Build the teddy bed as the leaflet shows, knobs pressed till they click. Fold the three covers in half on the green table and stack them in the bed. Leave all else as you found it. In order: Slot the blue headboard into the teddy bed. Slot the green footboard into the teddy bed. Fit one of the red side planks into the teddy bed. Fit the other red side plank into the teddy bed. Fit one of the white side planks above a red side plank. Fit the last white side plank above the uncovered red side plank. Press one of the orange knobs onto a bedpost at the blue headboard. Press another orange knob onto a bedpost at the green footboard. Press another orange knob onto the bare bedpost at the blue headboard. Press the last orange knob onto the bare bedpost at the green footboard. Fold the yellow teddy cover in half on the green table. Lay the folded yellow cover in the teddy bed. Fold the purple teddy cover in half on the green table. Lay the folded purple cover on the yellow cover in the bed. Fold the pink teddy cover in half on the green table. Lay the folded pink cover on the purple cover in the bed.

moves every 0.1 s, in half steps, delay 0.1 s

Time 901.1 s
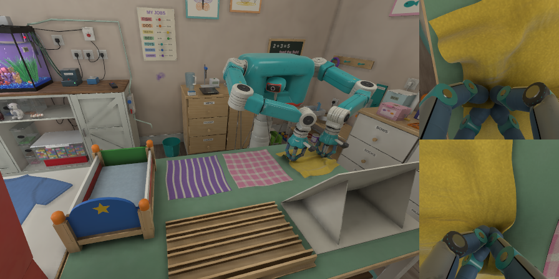C530 R606630435500600500415500552003t500494625i503500626m500510623r494500622e536563451 L647633445500600501448501415004t500510621i510500620m500493619r492500620e701565491

R500482500 L499484502
R502486501 L500488503
R500492503 L502492501
R499498502
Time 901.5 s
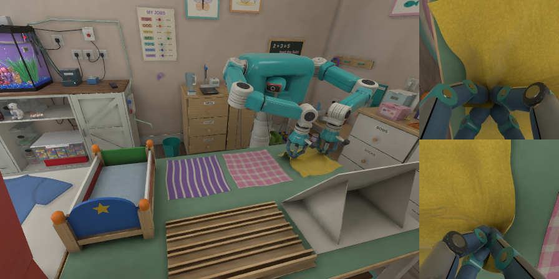C530 R606626435500600500415500552003t500494625i502500626m500510623r494500622e536561451 L647629446500600501448501415004t500510621i510500620m500493619r492500620e701563491

hold
hold
R499494502 L499494502
R498486503 L498486503
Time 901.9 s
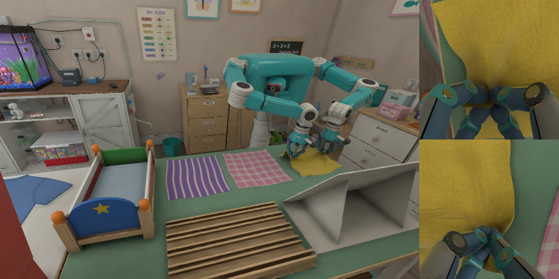C530 R606625435500600500415500552003t500493625i502500626m500510623r494500622e536561451 L647628445500600501448501415004t500510621i510500620m500493619r492500620e701563491

R498478506 L498476506
R499470509 L499470509
R496464512 L498464510
R495462514 L495460514498500499500
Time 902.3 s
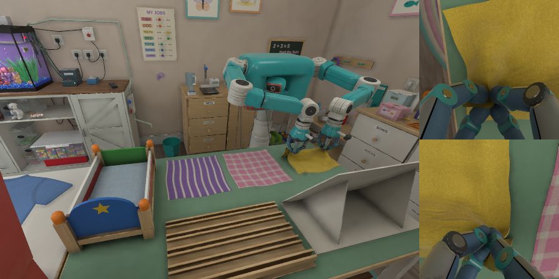C530 R605619436500600500415500552003t500493625i502500626m500510623r494500622e535558450 L646622447500600501448501415004t500510621i510500620m500493619r492500620e702560490

R494464515500498500500 L496462517
R495466518 L495466518
R493470520 L495470518
R494472523 L495472521
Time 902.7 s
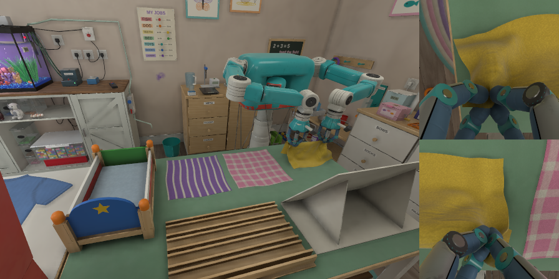C530 R604611440500600500414500551003t500493625i502500626m500510623r494500622e532554450 L645614450500600500448500415004t500510621i510500620m500493619r492500620e704555491

R493476527 L494476525
R493476531 L493476531
R490476535 L492476536
R491476537 L491476537
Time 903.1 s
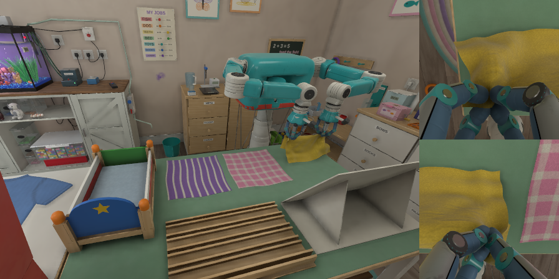C530 R603606446500600500414500551003t500493625i502500626m500510623r494500622e530550450 L644608455500600500448500415004t500510621i510500620m500493619r492500620e706552491

R490480542 L491480540
R490484542 L490482542
R492486543 L489486544
R492490543 L489490544
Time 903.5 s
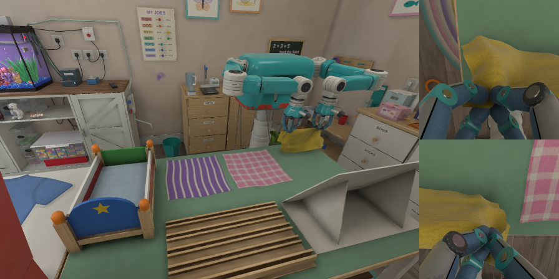C530 R600601454500600500414500552003t500493625i502500626m500510623r494500622e528548450 L642603464500600500448500415004t500510621i510500620m500493619r492500620e708550492

R489494544 L490494542
R488498541 L490496542
R489500544 L490500545
R489504546 L489504546
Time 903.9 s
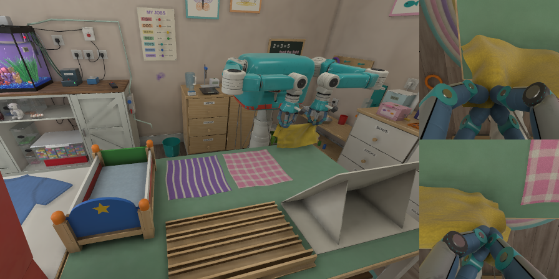C530 R598600463500600500414500551003t500493625i502500626m500510623r494500622e527547450 L640602473500600500448500415004t500510621i510500620m500493619r492500620e709549493

R490506549 L488506548
R489506551 L487506550
R489506546 L489508546
R488508541 L490510542
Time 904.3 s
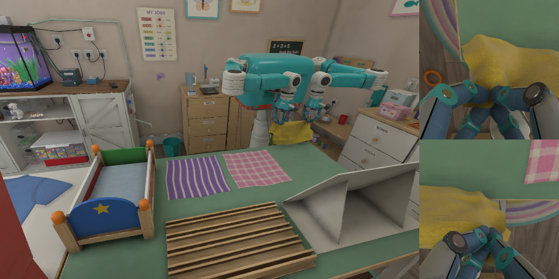C530 R596601474500600500414500551003t500493625i502500626m500510623r494500622e527548450 L637602483500600500448500415004t500510621i510500620m500493619r492500620e709550492

R490510535 L492510536
R493514527 L492512529
R495526521 L494524523
R497536518 L496536517
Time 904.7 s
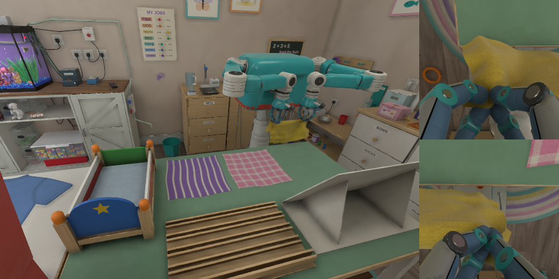C530 R594603480500600500414500552003t500493625i502500626m500510623r494500622e528549450 L636605490500600500448500415004t500510621i510500620m500493619r492500620e708551492

R498542513 L496542512
R498544506 L499544509
R501542496 L501542498
R502538487 L504538488
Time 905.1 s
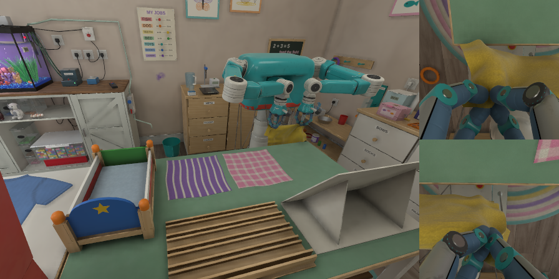C530 R594612482500600500414500551003t500493625i502500626m500510623r494500622e529555450 L635614492500600501448501415004t500510621i510500620m500493619r492500620e707557492

R506534477 L506534477
R506534470 L507534469
R507530466 L508530464
R507524466 L508524464
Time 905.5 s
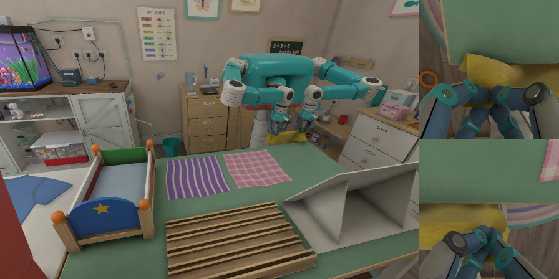C530 R595619476500600500414500551003t500493625i502500626m500510623r494500622e528559451 L636621487500600501448501415004t500510621i510500620m500493619r492500620e708561493

R509520467 L509522467
R509518467 L509520467
R508518464e498496499 L508516464
R509516463 L509514463497500500500
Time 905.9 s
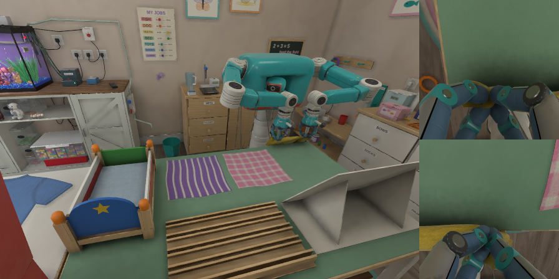C530 R597623468500600500414500552003t500493625i502500626m500510623r494500622e527561451 L638625479500600501448501415004t500510621i510500620m500493619r492500620e708563494

R510514461 L509514463
R509512463 L509512463
R508512461 L509510460
R508512461 L509510460
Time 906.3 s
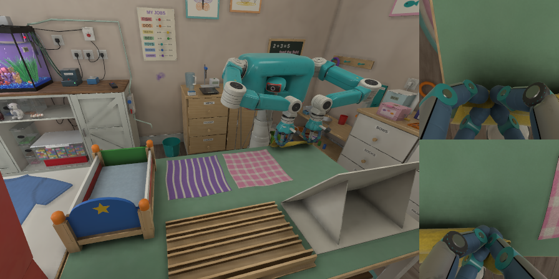C530 R599626460500600500414500552003t500493625i502500626m500510623r494500622e528561451 L641628470500600500448500415004t500510621i510500620m500493619r492500620e708564494

R509510463 L509510463
R510508461 L509508463
R509508463 L508508461
R509508463 L508508461
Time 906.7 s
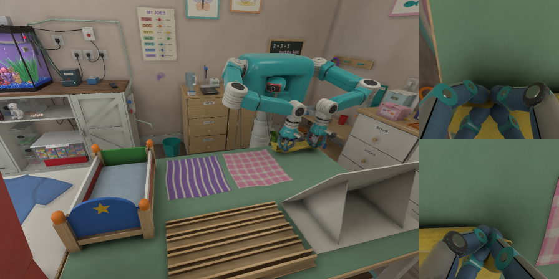C530 R601628451500600500414500552003t500493625i502500626m500510623r494500622e530562451 L643630461500600500448500415004t500510621i510500620m500493619r492500620e706564493

R509508460 L510508461
R510508461 L510506461
R509506463 L509506463
R509506463 L509506463
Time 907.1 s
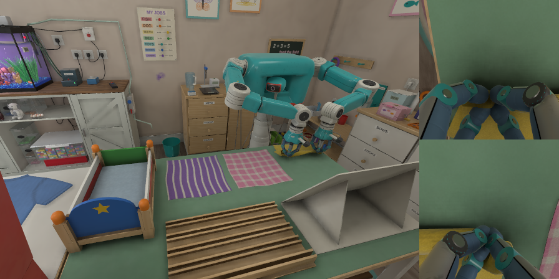C530 R604630442500600500414500551003t500493625i502500626m500510623r494500622e532562451 L645631452500600500448500415004t500510621i510500620m500493619r492500620e704564492

R507506466 L510506465
R506504470 L507504469
R505502479 L505502479
R503502485 L503502485
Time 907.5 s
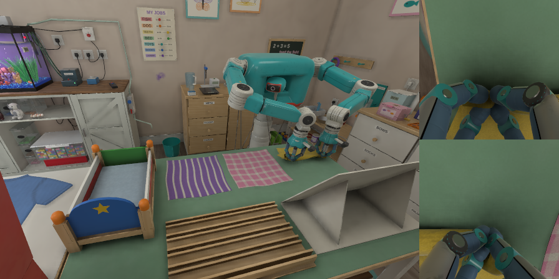C530 R605630434500600500414500552003t500493625i502500626m500510623r494500622e536563451 L647632445500600500448500415004t500510621i510500620m500493619r492500620e701564491

hold
hold
hold
hold
R497504498t500518488i474500483m500480487r518500487 L504504501t500491495i485500491m500511493r514500491
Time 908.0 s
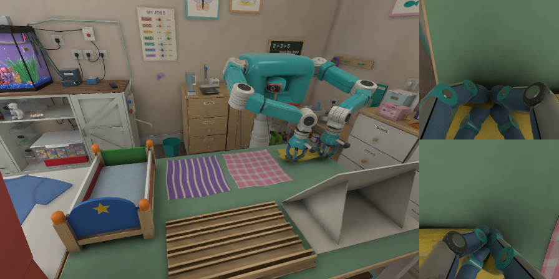C530 R606630433500600500414500551003t500493625i502500626m500510623r494500622e537563451 L647632443500600500448500415004t500510621i510500620m500493619r492500620e700564490

R493506495t500502495i493500494m500495495r502500496 L508506499t500502499i498500498m500498500r500500498
Rt500483499i517500498m500513500r483500501 Lt500515502i514500502m500482504r484500502
R497504500t500479499i530500499m500520501r476500502 Lt500519502i519500502m500477504r478500503
Rt500480500i529500497m500521502r475500502 L500502503t500518503i520500503m500476504r478500504
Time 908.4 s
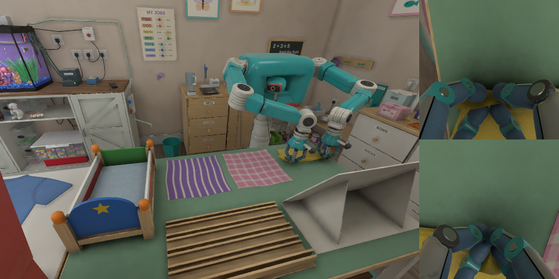C530 R605631432500600500414500552015t500486623i506500624m500514621r488500621e536563451 L648633443500600500448500415018t500518622i515500621m500486620r486500620e700565491

Ri520500499m500513501r485500501 Lt500509501i512500502m500487502r487500502
Ri508500499m500505500r494500500 Li505500501m500495501r495500501
Ri503500500 Li501500500
hold
L499500502
R502494501 L499494502
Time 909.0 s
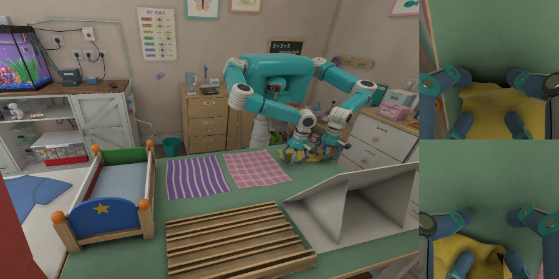C530 R605631432500600500414500552047t500470623i530500623m500530623r470500623e536563451 L648633443500600500448500415048t500531623i530500623m500469624r470500623e700565491

R502486501 L500486500
R499474502 L500476500
R499468502498502499500 L499466502
R499460502 L499460502
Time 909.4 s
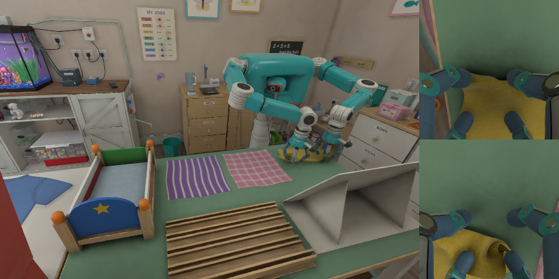C530 R605628432500600500414500551047t500470623i530500623m500530623r470500623e536561451 L648630443500600500448500415048t500531623i530500623m500469624r470500623e701563490

R500456503496500499500 L499456502497500498500
R499454504493500500500 L499454504494500498500
R498456506491500499500 L497454508491500499500
R500460507491500496500 L497458508490498498500
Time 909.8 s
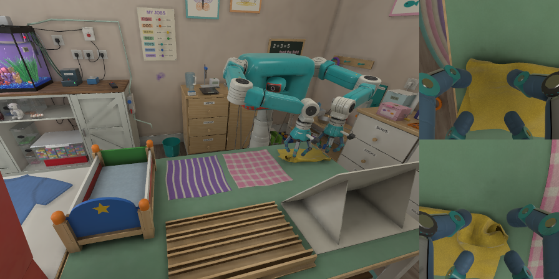C530 R605618433501600497415502552047t500470623i530500623m500530623r470500623e534556450 L648620443501600497448498415048t500531623i530500623m500469624r470500623e703557490

R500464507492500497500 L497464508491500496500
R498474506494500498500 L500476507494500498500
R498482506496500499500 L499484504496500499500
R499492504497500500500 L499492504
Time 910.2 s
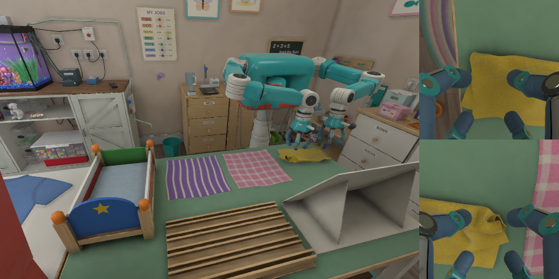C530 R605610434503600491415507552047t500470623i530500623m500530623r470500623e532551450 L648612444502600491448493415048t500531623i530500623m500469624r470500623e705553491

hold
R499502502
hold
R498502503
R495502511503500500500
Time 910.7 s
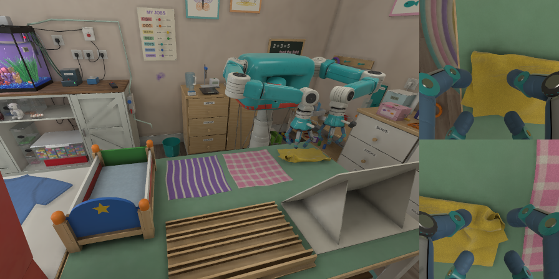C530 R605609434503599490415508552047t500470623i530500623m500530623r470500623e531551450 L647611444503599490448493415048t500531623i530500623m500469624r470500623e705552491

R489504522507500497500
R485506536511500495500
R480510545513500495500
R478514548516500494500
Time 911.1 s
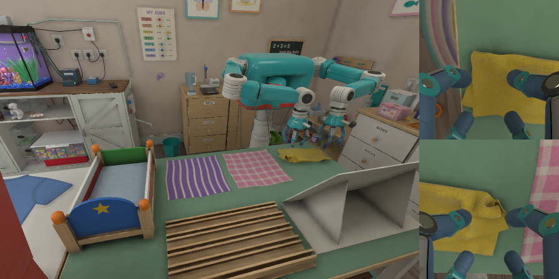C530 R602610440505600495415507552047t500470623i530500623m500530623r470500623e528552450 L647611444503599490448493415048t500531623i530500623m500469624r470500623e705552491

R478518548519500491500
R480522545520500492500
R482524539520498492500
R488524531520498492500
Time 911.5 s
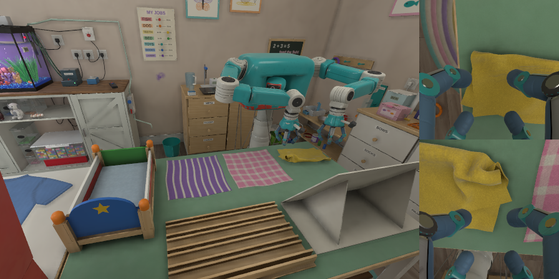C530 R598614450510599510415504553047t500470623i530500623m500530623r470500623e521556452 L647611444503599490448493415048t500531623i530500623m500469624r470500623e705552491

R490528525520500492500
R491530516520500492500
R495532511517500493500
R497534505513500495500
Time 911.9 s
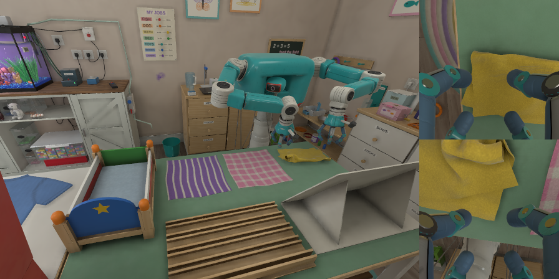C530 R596620454516596525415501552047t500470623i530500623m500530623r470500623e516562454 L647611444503599490448493415048t500531623i530500623m500469624r470500623e705552491

R502536501
R505536493
R507534490500500500500
R506528492
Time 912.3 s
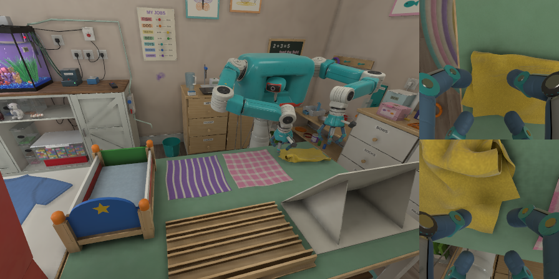C530 R597627454518594529415500552047t500470623i530500623m500530623r470500623e516567455 L647611444503599490448493415048t500531623i530500623m500469624r470500623e705552491

R505520493
R502510497
hold
hold
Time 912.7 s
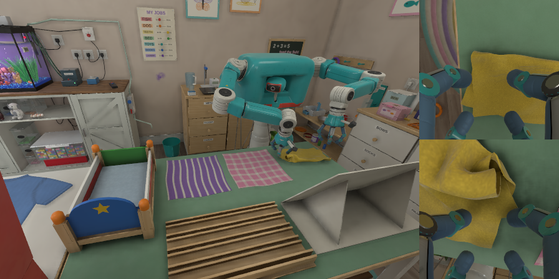C530 R597631452518594529415500552047t500470623i530500623m500530623r470500623e518569455 L647611444503599490448493415048t500531623i530500623m500469624r470500623e705552491

R501504498
R505504496
R505504496
hold
hold
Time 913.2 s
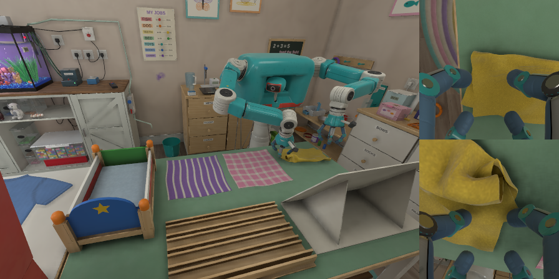C530 R598631452518594529415500552047t500470623i530500623m500530623r470500623e519570455 L648611444503599490448493415048t500531623i530500623m500469624r470500623e705552491

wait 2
R499502502
R499504502
R499506502
hold
R499504502
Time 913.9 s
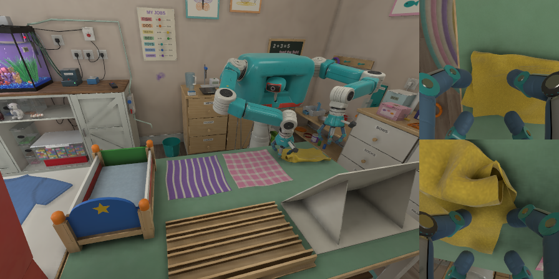C530 R598632451518594529415500552047t500470623i530500623m500530623r470500623e519570455 L647611444503599490448493415048t500531623i530500623m500469624r470500623e705552491

R500506503
hold
R499504504
R498502506
R498504510i502500501
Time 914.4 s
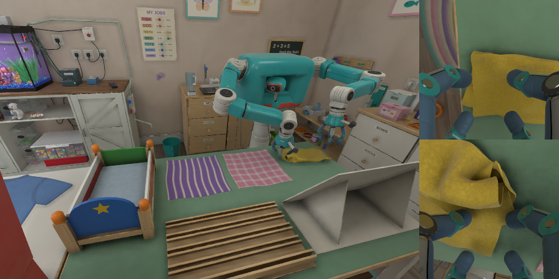C530 R598632452518594529415500552047t500470623i529500623m500530623r470500623e519570455 L647611444503599490448493415048t500531623i530500623m500469624r470500623e705552491

R498504516
R497504518i503500501
R496504519
R496504519
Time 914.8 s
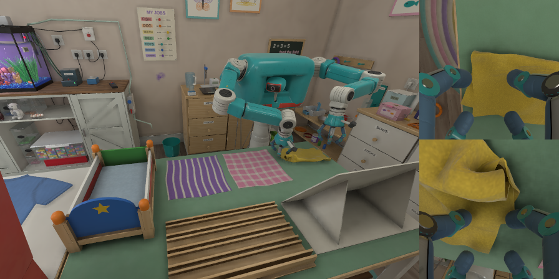C530 R598632454518594529415500552047t500470623i529500623m500530623r470500623e518570455 L647611444503599490448493415048t500531623i530500623m500469624r470500623e705552491

R496504519
R497504518i504500501
R497504518
R496504519
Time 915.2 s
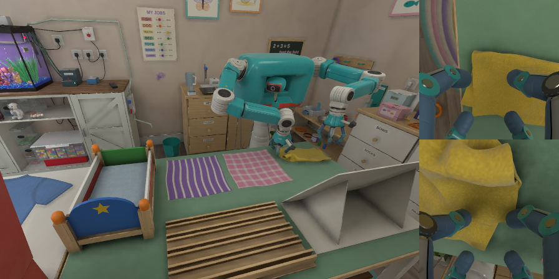C530 R597632457518594529415500552047t500470623i529500623m500530623r470500623e517570456 L647611444503599490448493415048t500531623i530500623m500469624r470500623e705552491

R498504520
R498504520i503500502
R496504519
R496504519
